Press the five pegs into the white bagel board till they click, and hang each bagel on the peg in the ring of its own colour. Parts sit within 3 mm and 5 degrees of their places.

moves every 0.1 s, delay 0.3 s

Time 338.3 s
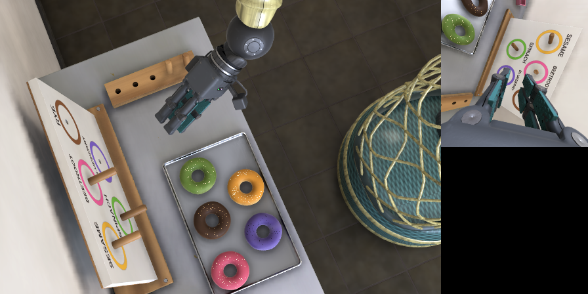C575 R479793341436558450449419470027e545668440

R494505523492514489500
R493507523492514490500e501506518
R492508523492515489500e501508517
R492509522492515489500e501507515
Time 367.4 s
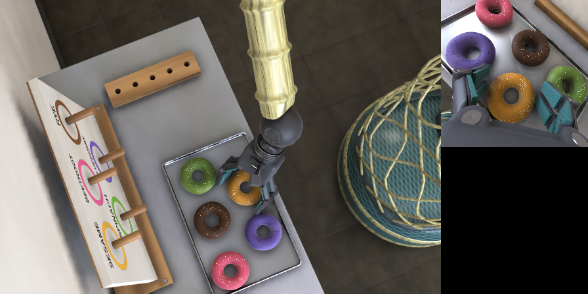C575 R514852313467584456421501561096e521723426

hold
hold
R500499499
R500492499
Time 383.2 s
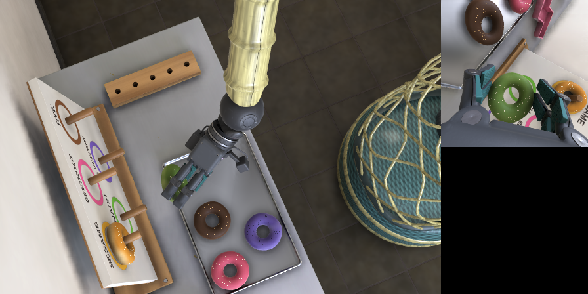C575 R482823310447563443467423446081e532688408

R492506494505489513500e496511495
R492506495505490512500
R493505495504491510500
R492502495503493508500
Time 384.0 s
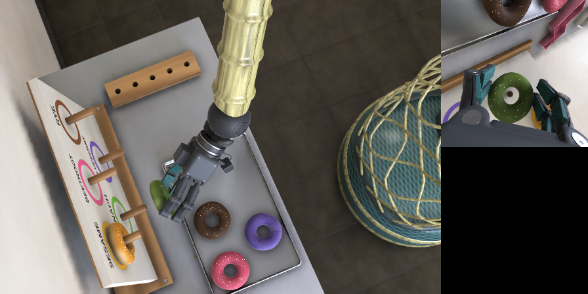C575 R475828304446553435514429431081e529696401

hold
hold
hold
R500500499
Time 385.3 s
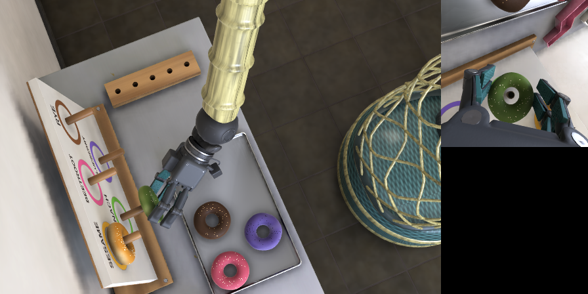C575 R469830301446553435516430431081e528700399

R490503496
R496501498500501501516
hold
R498500499500500500500
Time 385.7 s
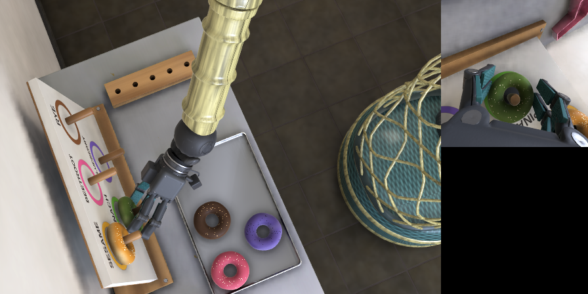C575 R457833296445553435515430430081e526707396

hold
hold
R501499500
hold
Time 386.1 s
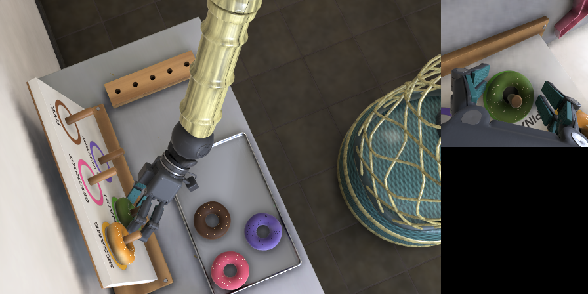C575 R456833295444553436515430430097e526708396

hold
hold
R510498504
R520496508
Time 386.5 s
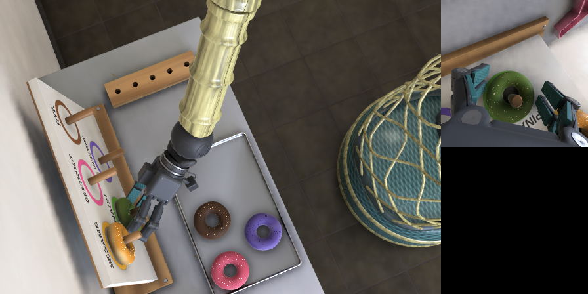C575 R456833295445553436515430430097e526708396

R530494512499503498500e505482505
R534494513497506495500e505481507
R529494511495509491500
R522495507494511488500
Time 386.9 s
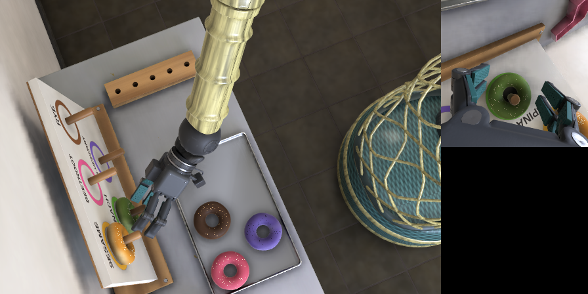C575 R461832298445553436514430430097e527705396

R519495504494513487500
R520496503494513487500
R520494502493513488500
R520494502493513488500e503492504
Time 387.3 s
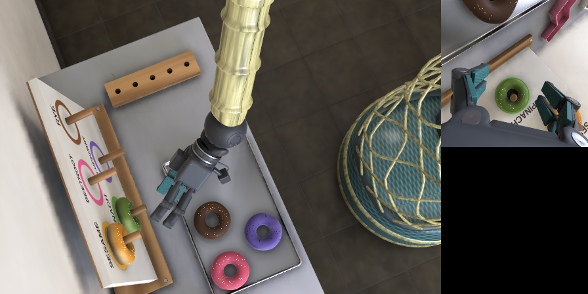C575 R473830302443556439495424435097e529698398

R520495500493513487500e503492504
R519495498494513487500e504491501
R519494497494513487500e504491499
R521495496493513487500
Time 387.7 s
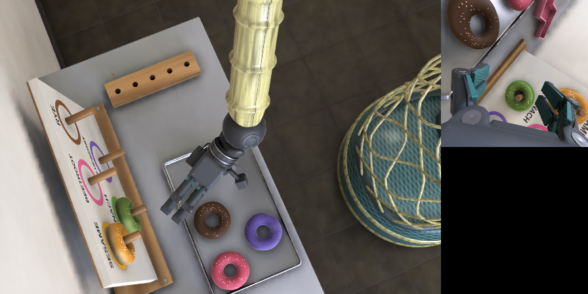C575 R481828303442560444471421445097e531693399

R520495496493513488500
R519496495494513488500
R519496493494513487500
R519497492493512487500
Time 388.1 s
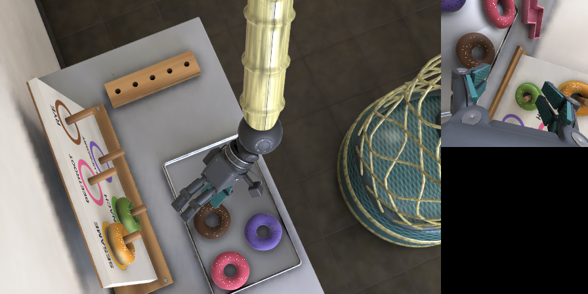C575 R490826301444566449444425464097e532690400

R520498491493512487500e499501502
R519500492494513488500e499502500
R518500491494513488500e499503499
R518501490493513487500e498505500
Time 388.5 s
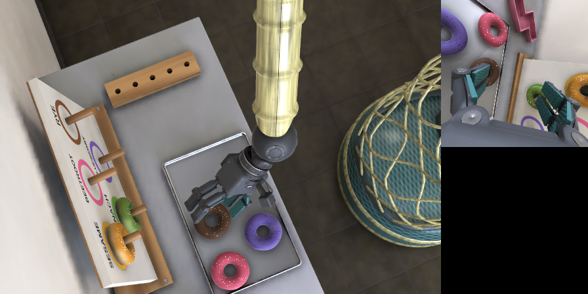C575 R498824298448571453426435484097e533688398

R518503490493513487500e496507501
R518505491493513488500
R517507491493513487500
R517509491493513487500
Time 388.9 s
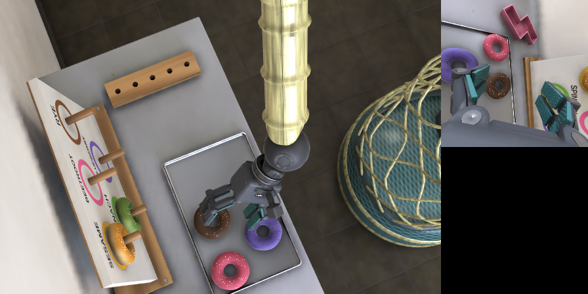C575 R506824294453576455414450506097e533689399

R516510492494512488500
R516512493494512488500
R515512494493513487500e489526512
R514514495493513487500
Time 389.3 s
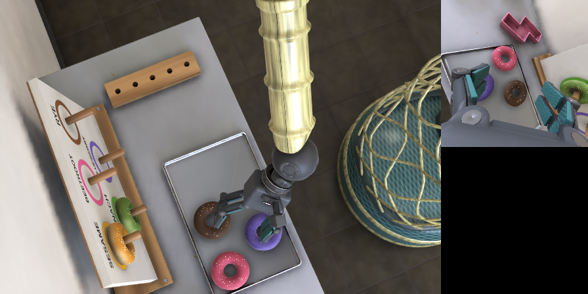C575 R513827291458579456409466525097e530694399

R512514496493512489500
R512514497494510490500
R511514498496507492500
R509512498498504495500
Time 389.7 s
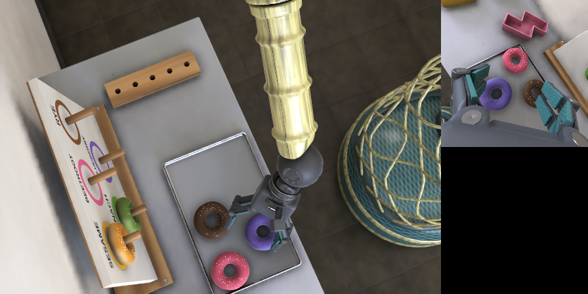C575 R520833288465582455413489547097e526705402

R506507499499502498500
hold
R500500500
hold
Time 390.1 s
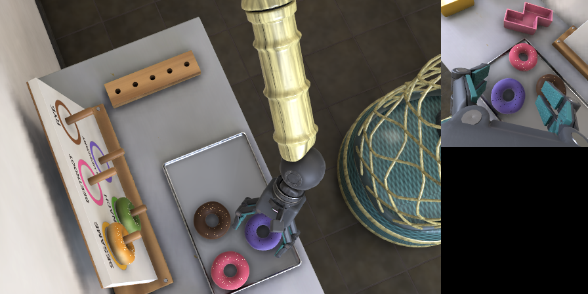C575 R524839287469583454417500556097e523714405

hold
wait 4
R500508500
R500516500e496519501
R501523500e495525501
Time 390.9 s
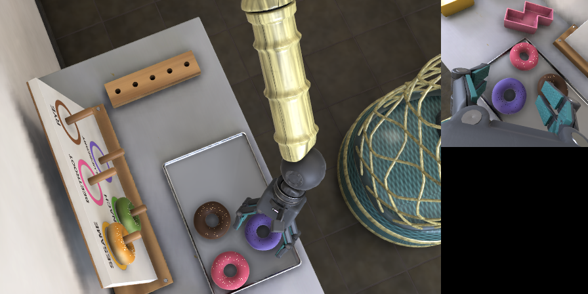C575 R524839287469583454417501556097e523715405

R500524501e496523500
R500520501e498518497
R500514500
R501508500
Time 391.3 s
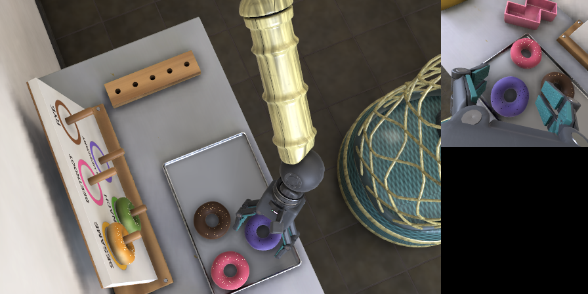C575 R524845287469583454417501556097e522721405

hold
hold
R501500500500500500483
hold
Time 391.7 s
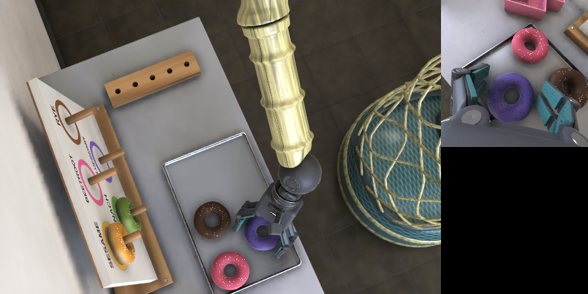C575 R524852287469583454417501556097e521727404

hold
hold
R500498500
R500491500
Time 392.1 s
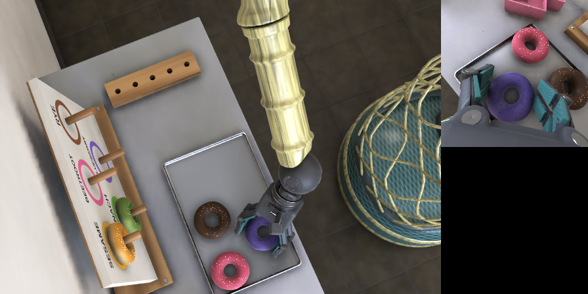C575 R524852288469583454417501556083e521727404

R500481500500499501500
R499473501502496504500e504473501
R499469503504492508500
R498472504505491509500
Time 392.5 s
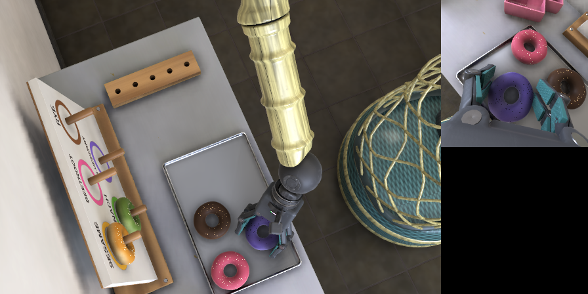C575 R524849288469583454417501556081e521725404

R498477505505491509500
R498483505504493507500
R498488505503495505500
hold
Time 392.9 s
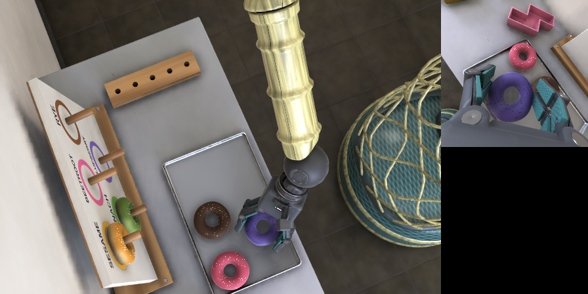C575 R523837289465582454412488546081e524712403

hold
R500500500
hold
R500498500
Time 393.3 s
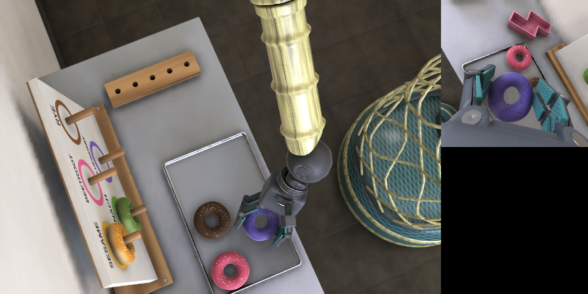C575 R523833291463581455410481540081e526704402

R499495502501498502500e501496503
R498490506503495505500
R496484511504492508500
R494480515505489510500
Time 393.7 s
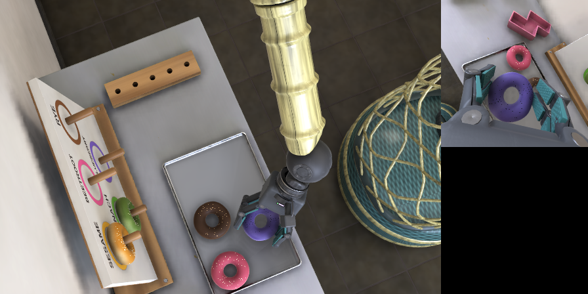C575 R523833291463581455410481540081e526704402

R491480520506488512500
R489483523507487512500e509475512
R486486525507487512500e508479515
R485489526507487513500
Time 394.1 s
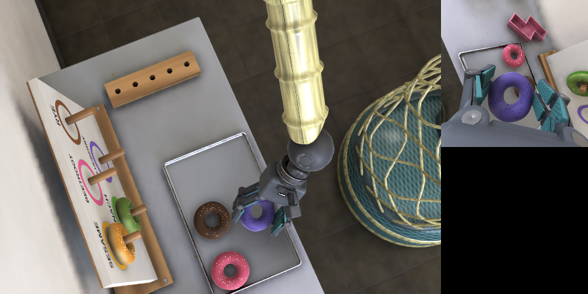C575 R520826296459579455409467526081e529695404

R485491526507487513500
R485493525507487513500
R483496525506488513500e502494518
R482498526506488512500e500498520
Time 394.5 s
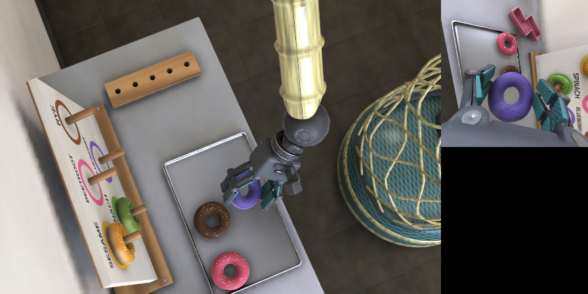C575 R515821307453575454414449504081e533686410

R481500525507487512500e500498519
R480501524507487513500e500499517
R479502522507487513500e500502516
R478503521506488513500
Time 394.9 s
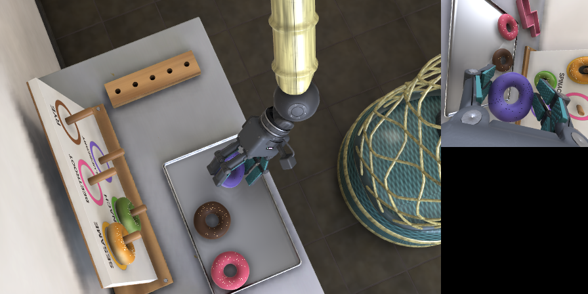C575 R507819319448571452427434483081e534682417

R477505520506488512500
R476506519507487512500
R475505516507487513500
R474506514506488513500e495512515
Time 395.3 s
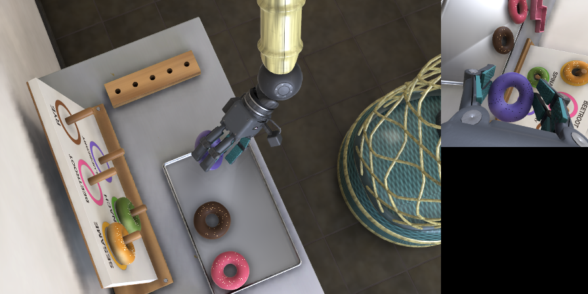C575 R498820328444565448446424463081e534683425

R473507512506488513500e494514515
R471507510507487513500e495514512
R470507506507487513500e495514508
R470507503507487512500
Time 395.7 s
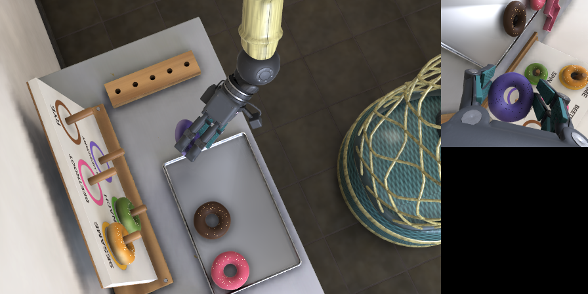C575 R487823335443560444469421447081e533687431

R471506500506488512500
R473506497506489512500
R476505495505490510500
R480504494503492507500e495514504
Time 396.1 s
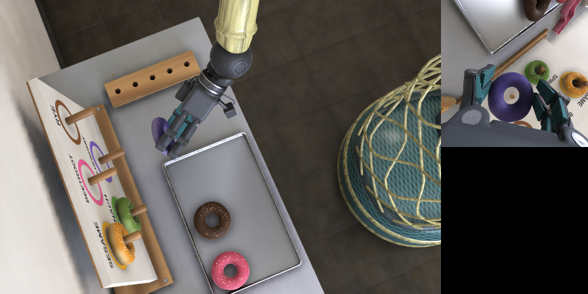C575 R474826337444555439496424435081e530693434

R484503495502496504500e496512504
R486502495501498503500e497508500
R488501494
R490501495
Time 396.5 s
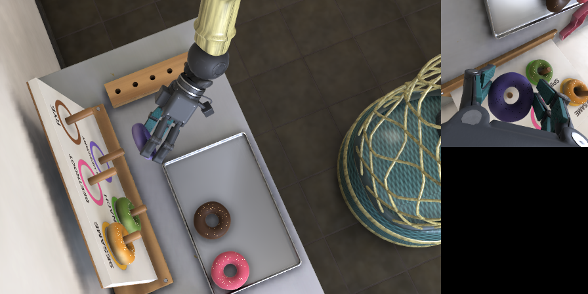C575 R464828336445552435515429431081e528699434

R495500497
R498500499
hold
hold
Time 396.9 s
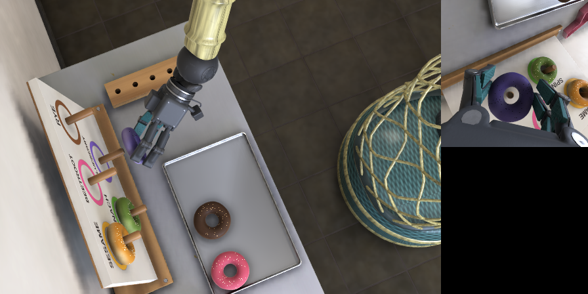C575 R459829334445552434517430431081e526703434

hold
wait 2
R492501495500501500500
R482503491500502501500
R474505487e495514489
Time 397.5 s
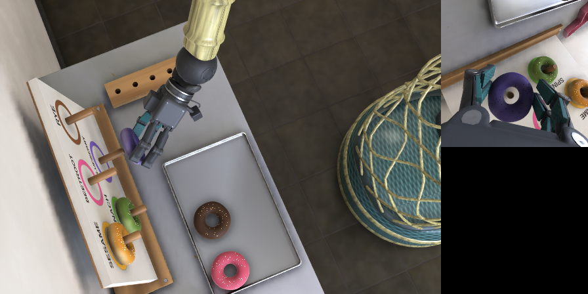C575 R458829333445552434517430431081e526703433

R472505487e494519493
R476505490e495517495
R482505493
R490504495
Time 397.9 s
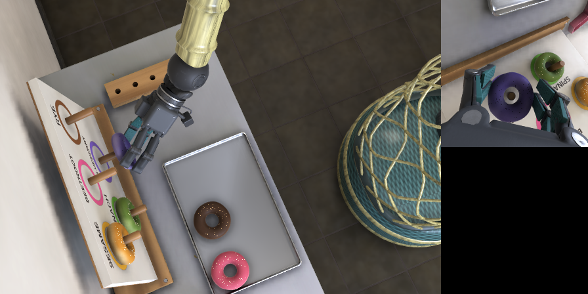C575 R451831330444551435516430430081e525707429

R496501497500500500517
hold
hold
R500501500
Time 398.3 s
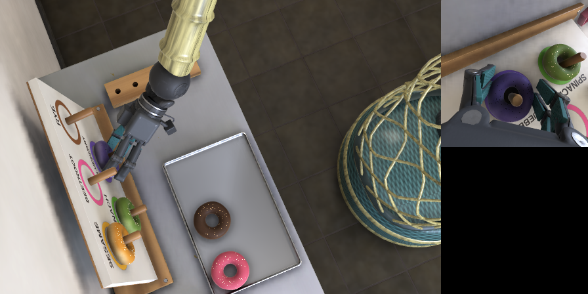C575 R443833327444552435516430430081e523713428

hold
hold
hold
hold
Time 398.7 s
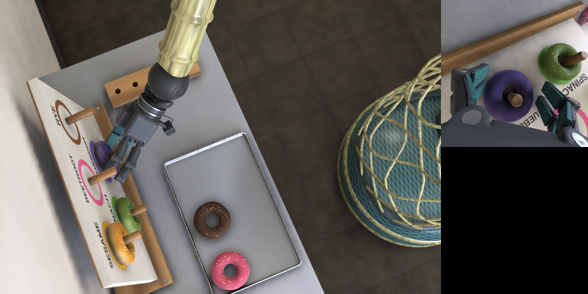C575 R443833327444552435516430430098e523713427

hold
hold
hold
R510498504
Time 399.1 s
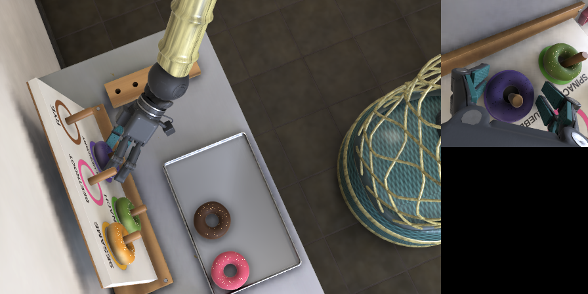C575 R443833327444552435516430430098e523713428

R520496508
R528494511499502498500e506479505
R532493512498505495497e507478506
R530494510496508492500
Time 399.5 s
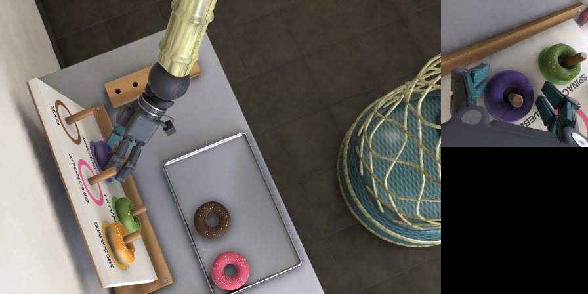C575 R443833327444552435516430431098e523712428

R524495505495510489500
R520495502494512487500
R520495499494512486500
R519493496494512486500
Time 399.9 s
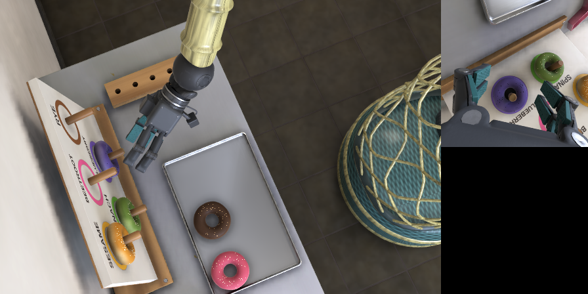C575 R457831332443553437506427432095e526703430

R519493494494512487500
R517493492495512487500e505486491
R517494490495512487500e504488490
R515494487494512487500e504488487
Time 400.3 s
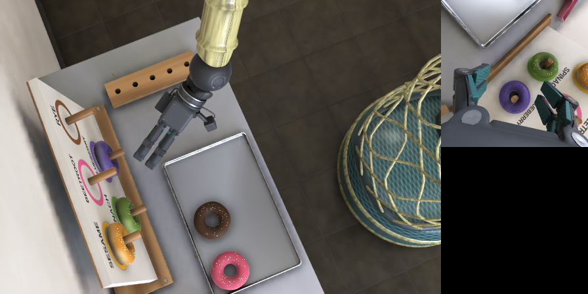C575 R465828332443559442480422441095e528696428

R515495485494511487500
R514496484494512487500
R513496483494512487500
R511497483494512487500
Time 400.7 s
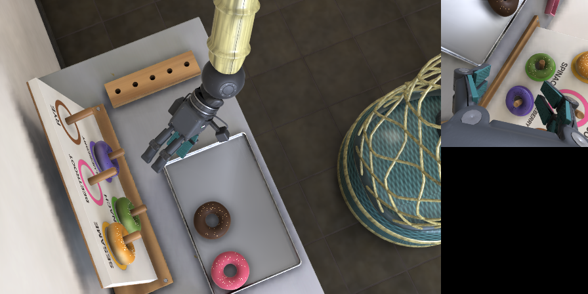C575 R472826328445564447455424454095e530691424

R510498483494512487500
R510499482494512487500
R511500481494511487500
R511501481494511487500
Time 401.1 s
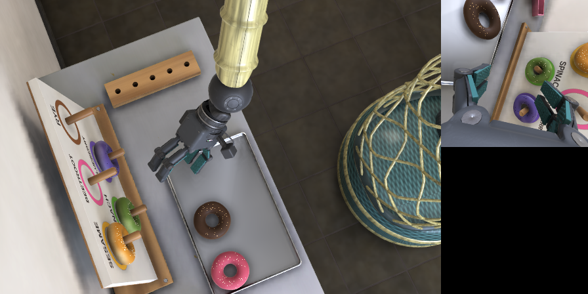C575 R477824322449569449436430469095e532687416

R510503482494512487500e501501486
R509504482494512487500e500503486
R509505482494512487500e500503486
R509506482494512487500
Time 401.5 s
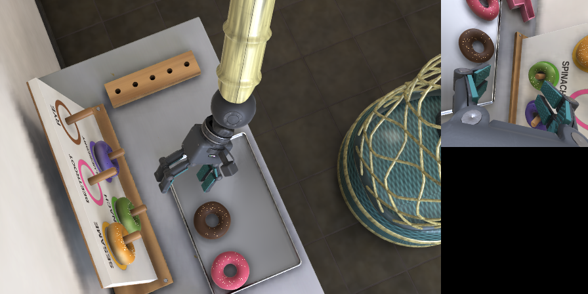C575 R482824313455575451418444490095e533685409

R510508483494511487500
R509510485494511487500
R510512486494512487500
R510513487494512487500
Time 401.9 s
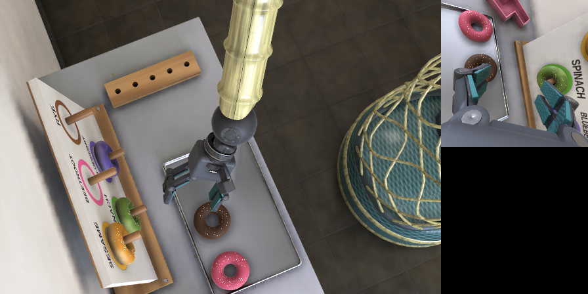C575 R486827305461579452408461511095e533687403

R510513487494511487500
R510513490494510488500
R509513492495510490500
R507513494497507493500
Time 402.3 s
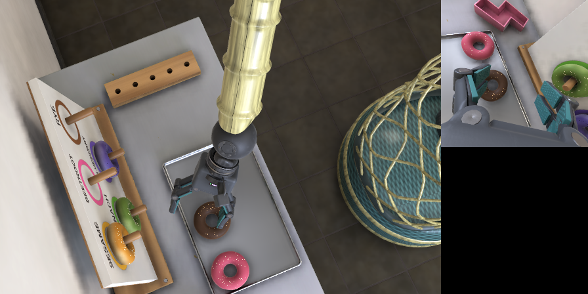C575 R490832299468581451406482530095e532691399

R507512494498504496500
R505507496
R502503500
hold
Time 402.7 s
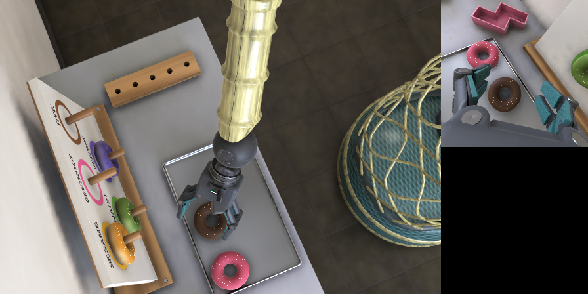C575 R494838295474582449410498544095e529697398

hold
hold
hold
hold
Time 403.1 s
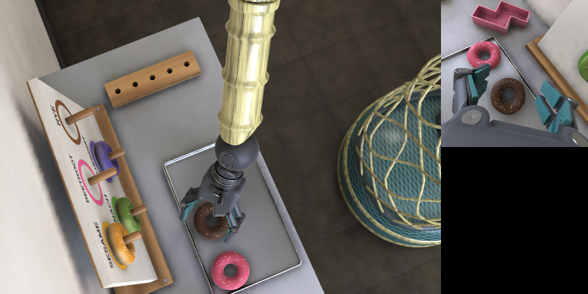C575 R495840294474582449411500545095e528700399

R501508500e496510504
R501516499e493519505
R501522499500500499500e492524504
R500523500e492526505
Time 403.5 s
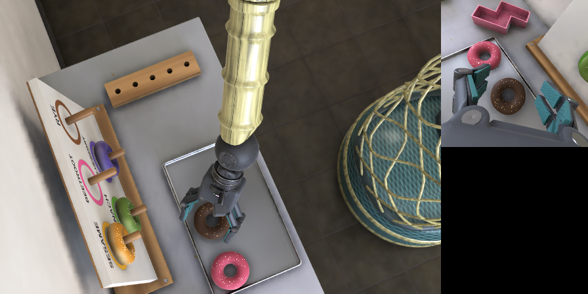C575 R495840294474582449411500545095e528700399

R501521500e493523505
R501515500e495517503
R500507500e497510503
R500502500e499504502
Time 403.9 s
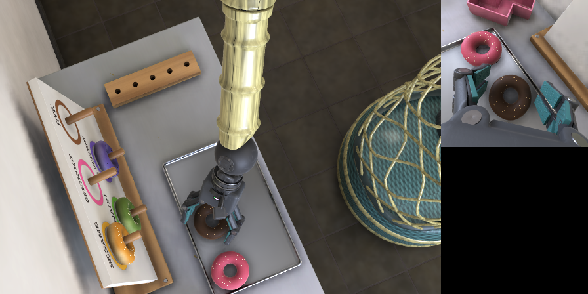C575 R495849294475582449411501545095e525709400

hold
R501500500500500500486
hold
R500500500
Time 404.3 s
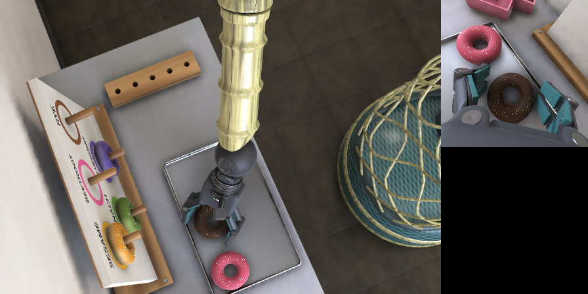C575 R495852294475582449411501545095e524714401

hold
R500499500
R500492500
R500483500500499501500
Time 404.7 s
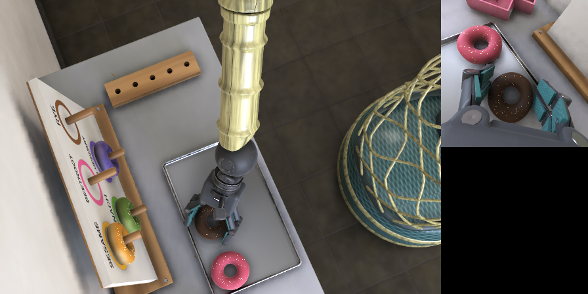C575 R495852294475582449411501545083e524714401

R500473501501497504500
R500468503502495507500
R499470504503493509500
R500475505503493509500
